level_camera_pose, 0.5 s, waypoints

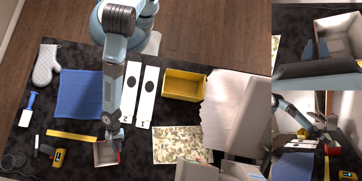R -103 1017 -97, 9 62 -78, -99 0 -12, 19. Camera 1106, 0 97 23, 100 0 0
R474754226509562422401500488019

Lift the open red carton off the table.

R474758223510562422401499487010
